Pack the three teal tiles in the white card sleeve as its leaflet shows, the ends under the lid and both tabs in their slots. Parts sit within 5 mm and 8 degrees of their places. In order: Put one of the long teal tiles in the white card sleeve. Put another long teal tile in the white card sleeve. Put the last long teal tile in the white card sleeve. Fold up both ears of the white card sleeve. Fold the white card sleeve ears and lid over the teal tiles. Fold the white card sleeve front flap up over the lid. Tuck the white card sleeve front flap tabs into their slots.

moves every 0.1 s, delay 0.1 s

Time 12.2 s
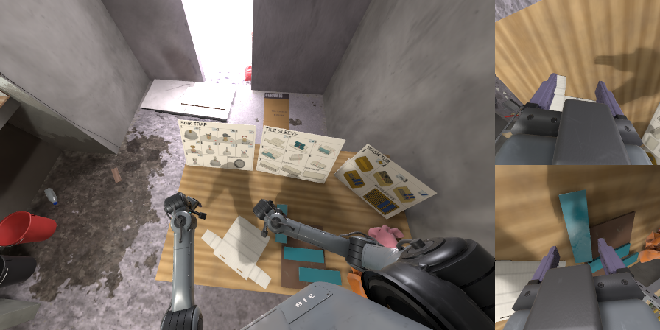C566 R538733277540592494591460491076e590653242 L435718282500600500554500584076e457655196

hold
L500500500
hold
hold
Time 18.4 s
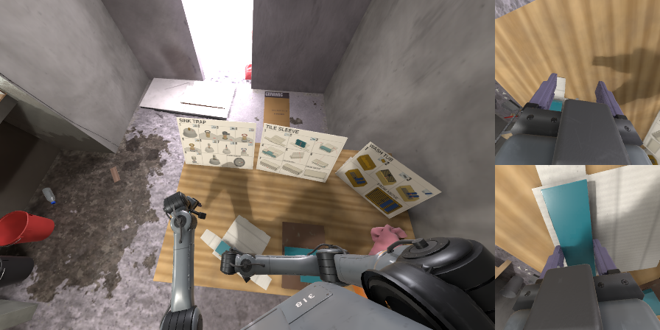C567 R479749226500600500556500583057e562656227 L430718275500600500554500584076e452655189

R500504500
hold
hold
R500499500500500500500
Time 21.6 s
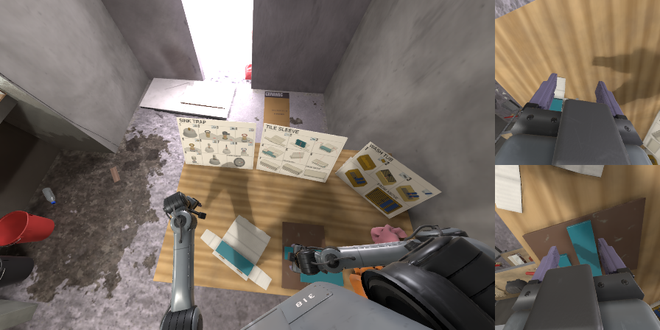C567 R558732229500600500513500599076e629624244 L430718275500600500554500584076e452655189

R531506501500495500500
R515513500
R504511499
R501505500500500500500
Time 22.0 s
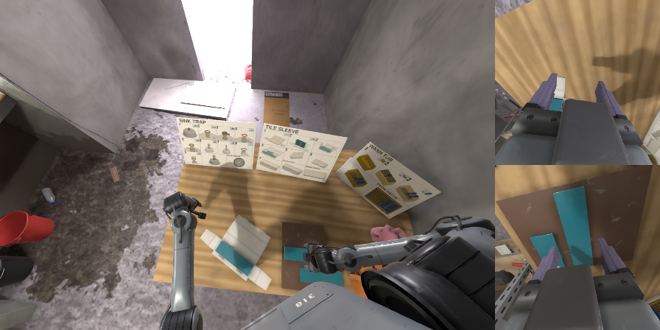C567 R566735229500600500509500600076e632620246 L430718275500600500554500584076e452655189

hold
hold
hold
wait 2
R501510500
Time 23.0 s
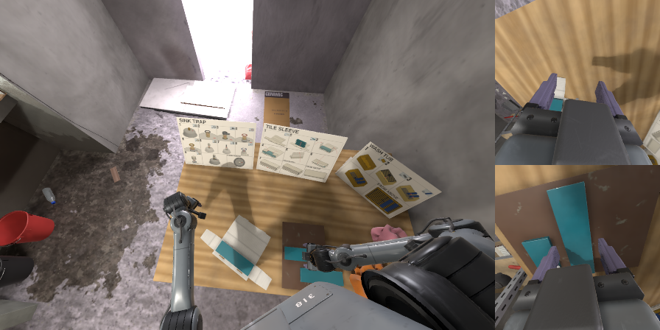C567 R567743229500600500509500600076e629625244 L430718275500600500554500584076e452655189

R500510500
R500506500
R500504500
R500502500
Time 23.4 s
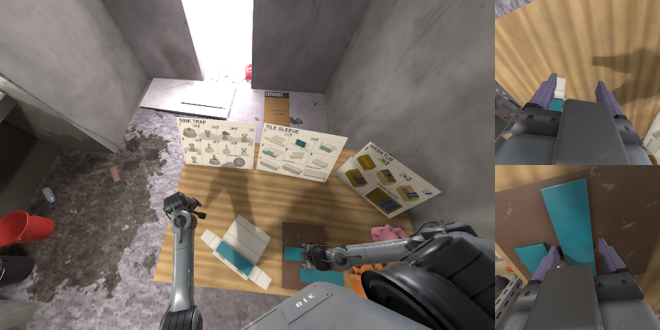C567 R567748229500600500509500600076e627626243 L430718275500600500554500584076e452655189

hold
hold
R500500500500500500460
R500500500500500500460
R500500500500500500460
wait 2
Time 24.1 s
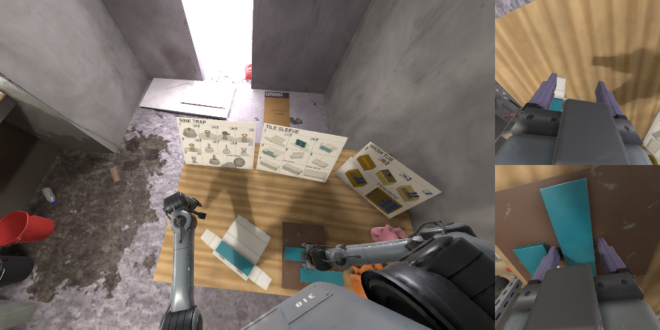C567 R567748229500600500509500600067e627626243 L430718275500600500554500584076e452655189

R500500500500500500460
R500500500500500500490
R500500500500500500490
R500499500500500500490
R500498500
R500491500
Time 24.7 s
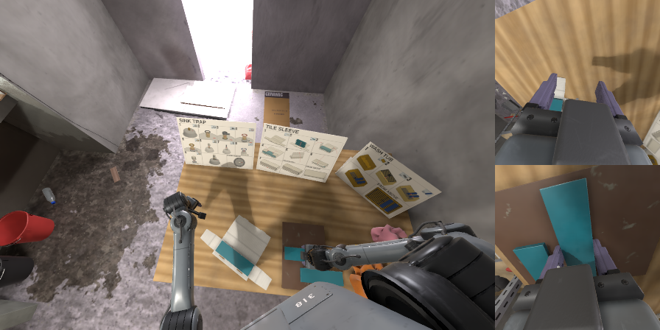C567 R567748229500600500509500600058e627626243 L430718275500600500554500584076e452655189

R500481500
R499472500
R496466500
R485469499500502500500
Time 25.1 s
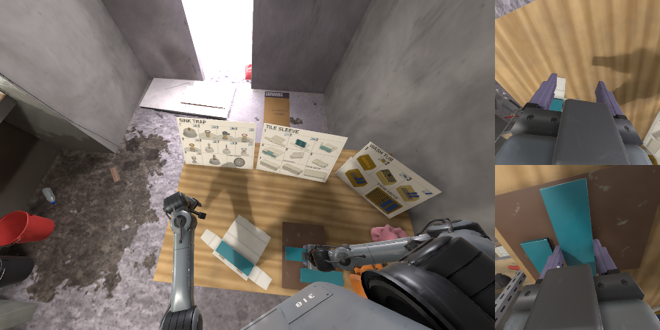C567 R567738229500600500509500600058e631620246 L430718275500600500554500584076e452655189

R469480499500505500500
R455491498500507500500 L499500500
R448497498500509500500
R447500498500509500500
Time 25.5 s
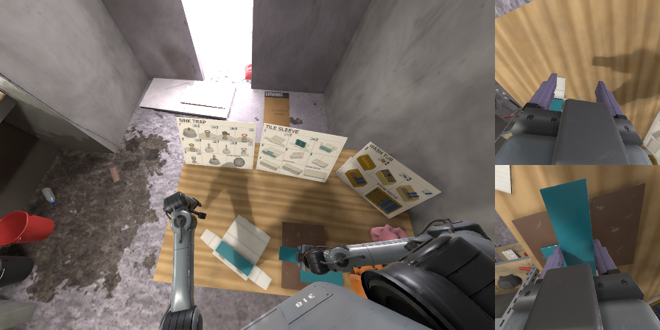C567 R552731229500600500517500599057e625629241 L430718275500600500554500584076e452655189

R447501499500509500500
R446501499500509501500
R447501498500508501500
R447501498500508500500
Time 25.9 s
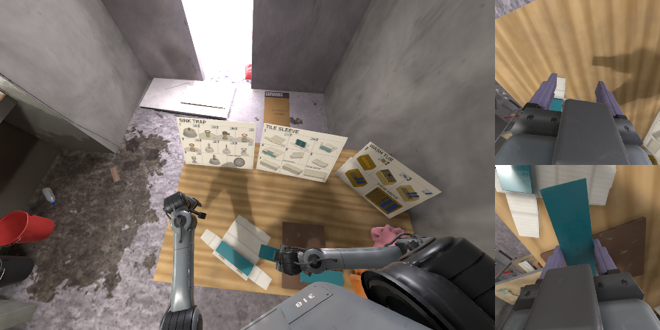C567 R525732227500600500532500595057e609643234 L430718275500600500554500584076e452655189

R447501498500509500500
R446501498500509500500
R447501499500509500500
R447501498500508500500
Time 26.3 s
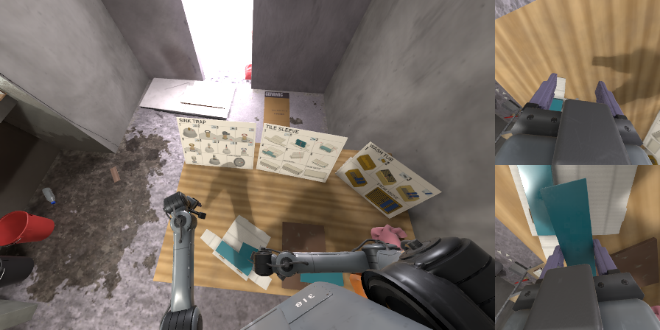C567 R501733227500600500545500589057e588653230 L430718275500600500554500584076e452655189

R449501498500508500500
R455503499500508501500
R465508499500506501500
R478513499500503500500
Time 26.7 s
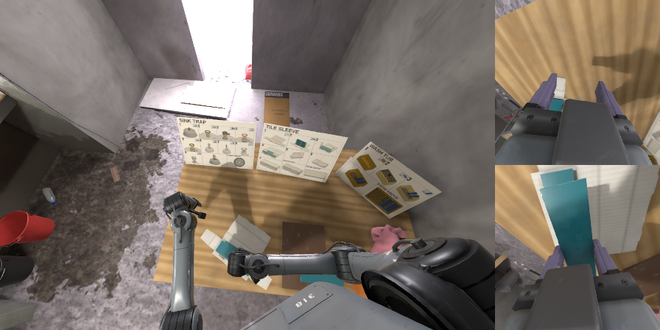C567 R483734226500600500554500584057e569656229 L430718275500600500554500584076e452655189

R491516499
R498513500
R501507500
hold
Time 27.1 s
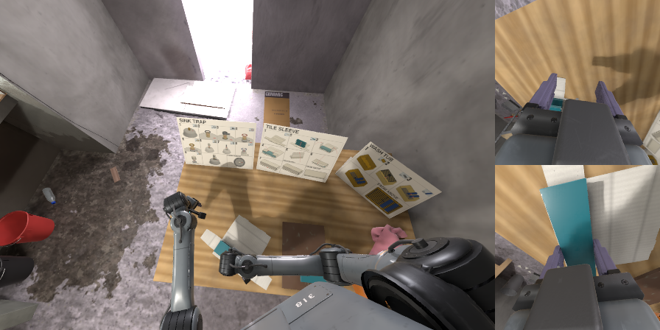C567 R479741225500600500555500583058e565656228 L430718275500600500554500584076e452655189

R500500500
hold
hold
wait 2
R500505500
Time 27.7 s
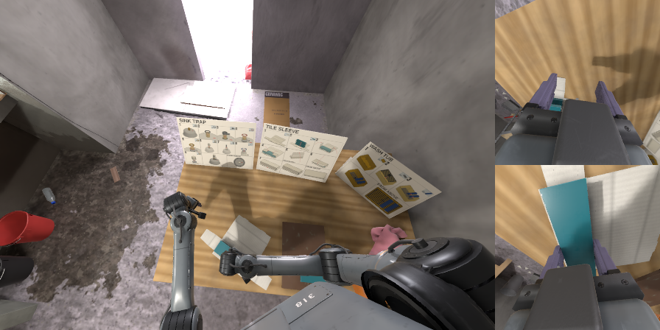C567 R479741225500600500555500583057e565656228 L430718275500600500554500584076e452655189

R500511500
R500512500
R500510500
R500507500
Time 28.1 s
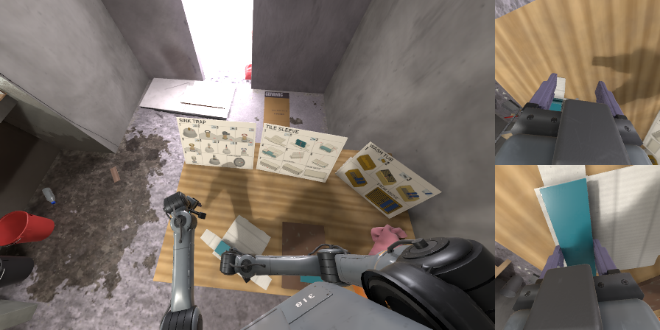C567 R479746225500600500555500583057e563656227 L430718275500600500554500584076e452655189

R500504501
hold
hold
hold
R500500499500501500519
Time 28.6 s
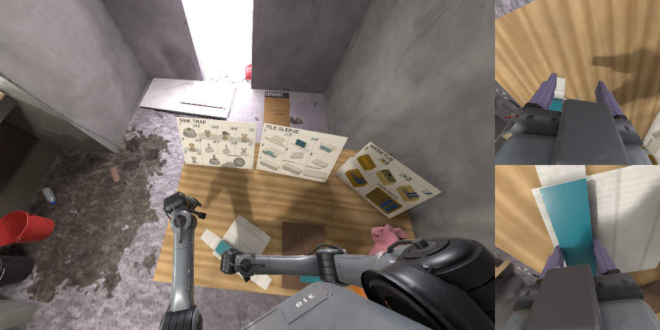C567 R479747226500600500555500583057e562656227 L430718275500600500554500584076e452655189

hold
hold
hold
hold
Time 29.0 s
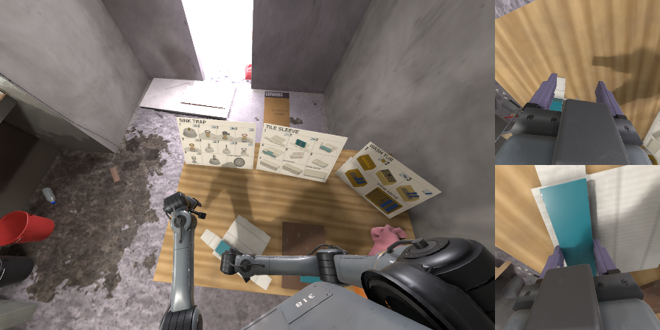C567 R479747225500600500556500583070e562656227 L430718275500600500554500584076e452655189

hold
R501499500
R500489500
R501479500
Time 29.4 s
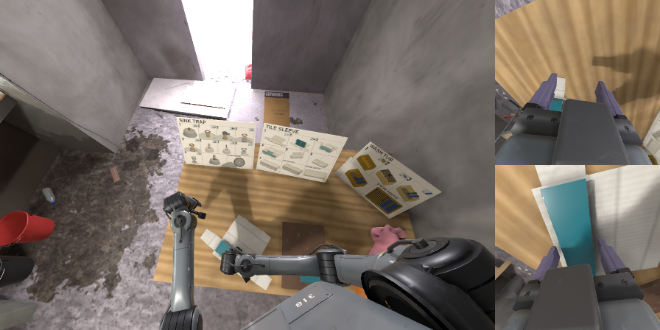C567 R479744225500600500556500583076e563656227 L430718275500600500554500584076e452655189

R508474499500499500500
R518474497501497500500
R533482494501495500500
R544492491501494500500
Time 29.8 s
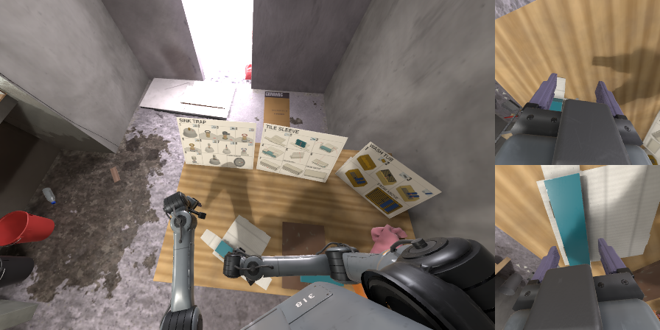C567 R487734224500600501552500585076e575655230 L430718275500600500554500584076e452655189

R550497489501493499500
R551498490501493499500
R551498490501493500500
R551499490501493500500
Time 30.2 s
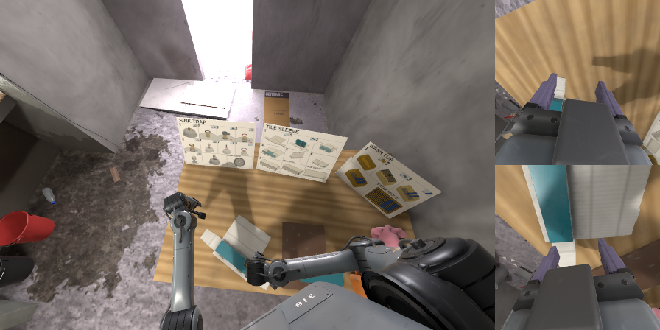C567 R510733220500600502543498590076e594650236 L430718275500600500554500584076e452655189

R551499490501493500500
R550498490500493500500
R551498490500493500500e525479530
R551498490501493499500e519480533
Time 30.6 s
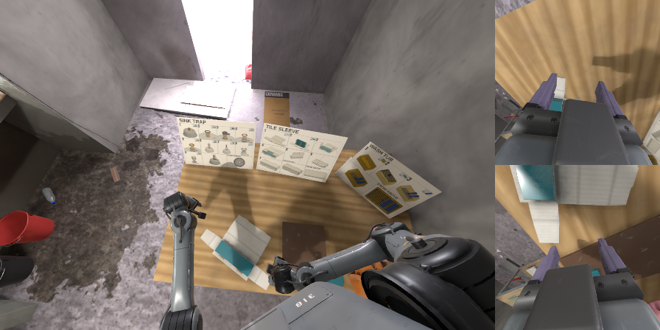C567 R532732215499600503533497594076e608642248 L430718275500600500554500584076e452655189

R551498491501493499500e515481528
R550498489501493500500e514482521
R551498489501493500500e513484515
R551499490501493500500
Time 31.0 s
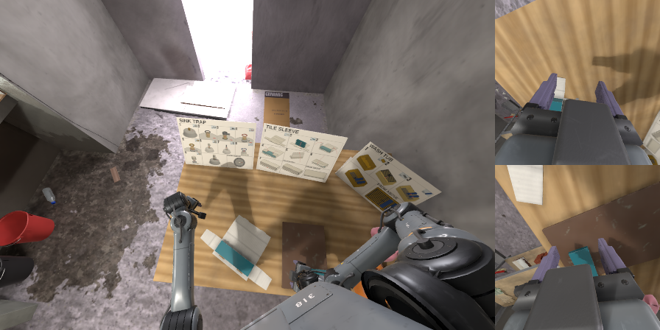C567 R558731211499600505521495598076e614634258 L430718275500600500554500584076e452655189

R550499490501493500500
R550498490501493500500
R547500490501493500500
R540503492501494499500e516487492
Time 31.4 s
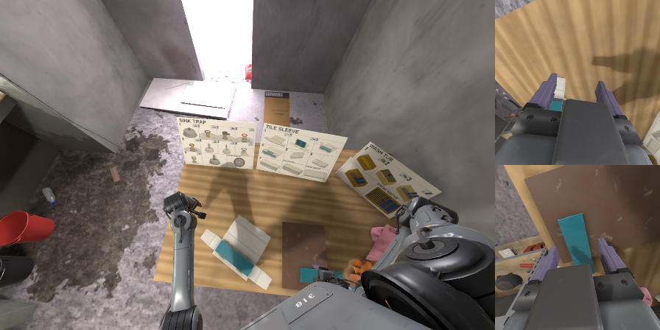C567 R577731207498600506512494599076e621627259 L430718275500600500554500584076e452655189

R525508495501496499500
R511513498
R502510500
R501504500
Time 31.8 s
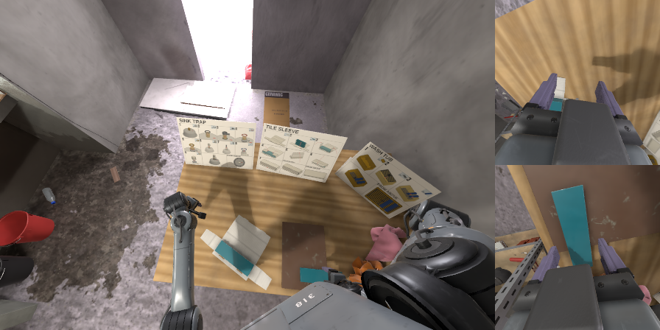C567 R584735206499600507509493599076e623626257 L430718275500600500554500584076e452655189

R501501499
hold
hold
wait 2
R499510501496500500500
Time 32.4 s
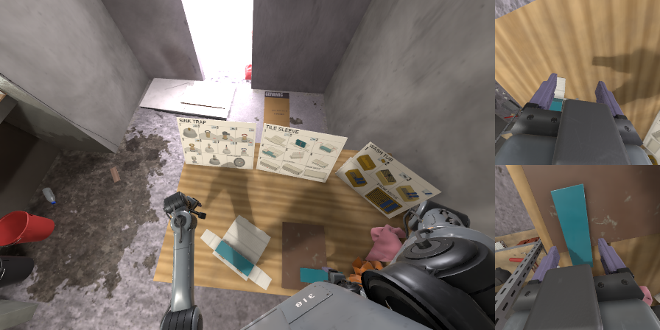C567 R584736206499600507509493599076e623626256 L430718275500600500554500584076e452655189

R499519502493500499500
R500522504495500499500
R500520501
R500515499
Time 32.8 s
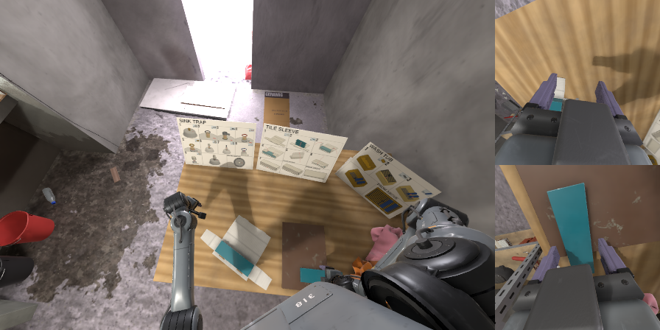C567 R584743207500600500509500600076e621628258 L430718275500600500554500584076e452655189

R500510500
R501507501
R500505500
hold
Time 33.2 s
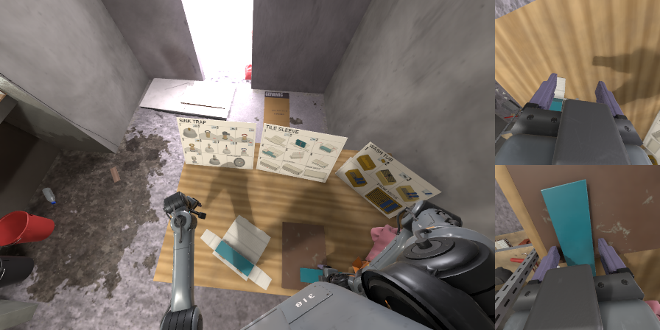C567 R584748206500600500509500600076e620629257 L430718275500600500554500584076e452655189

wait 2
R500500500500500500460
R500500500500500500460
R500500500500500500460
R500500500500500500460
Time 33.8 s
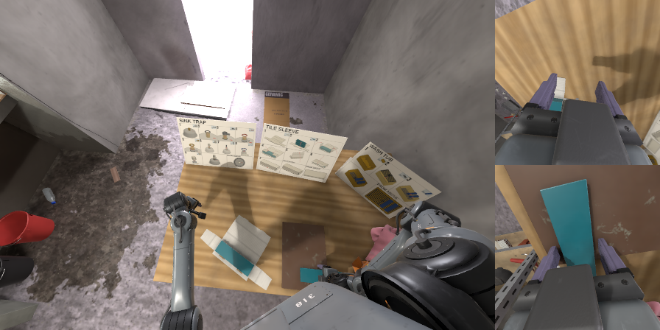C567 R584748206500600500509500600065e620629257 L430718275500600500554500584076e452655189

R500500500500500500460
R500500500500500500490
R500499500500500500490
R500498500500500500490
R500491500
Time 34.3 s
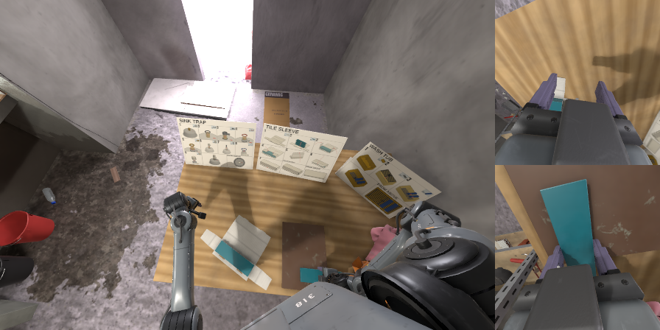C567 R584747206500600500509500600058e620629257 L430718275500600500554500584076e452655189

R500482500
R500474500
R498467501e509486509
R487469503500501500500
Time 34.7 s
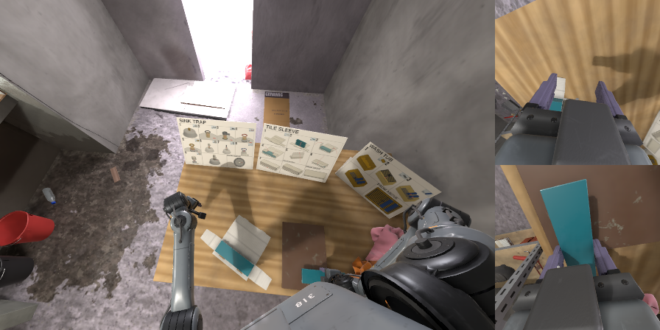C567 R583737206500600500509500600057e624624259 L430718275500600500554500584076e452655189

R472478505500504500500
R460488507500506500500
R453495508500506500500
R450498510500507500500
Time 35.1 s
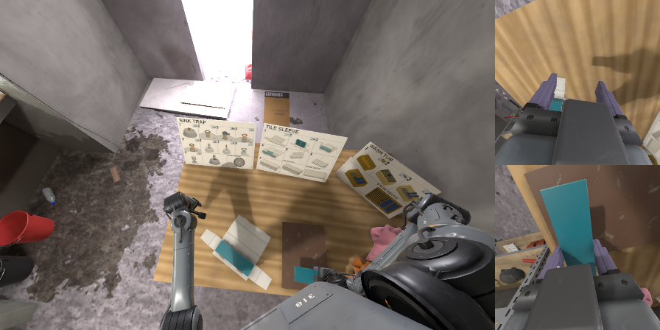C567 R567730209500600500516500599057e621627260 L430718275500600500554500584076e452655189

R449499510500507500500
R449499509500507501500
R450500509500507501500
R450500510500507500500
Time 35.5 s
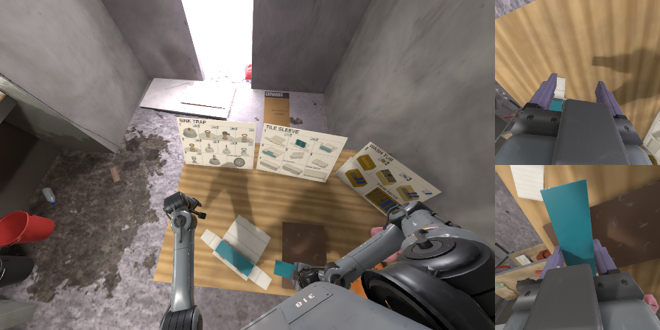C567 R545730213500600500527500596057e614635256 L430718275500600500554500584076e452655189

R450499510500507500500
R449499510500507500500
R449500510500507500500
R449499510500507500500
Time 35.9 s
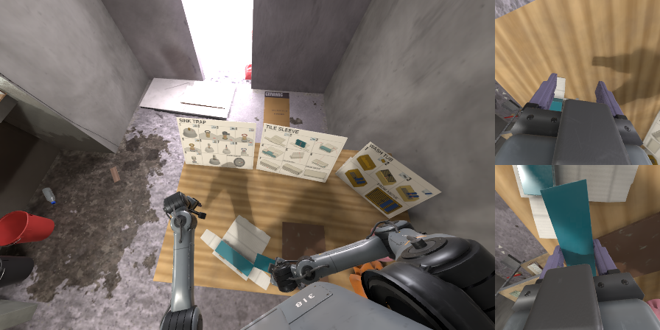C567 R522731218500600500537500593057e604645242 L430718275500600500554500584076e452655189

R450499510500507501500
R450499510500507501500
R449499510500507500500
R449499510501507500500
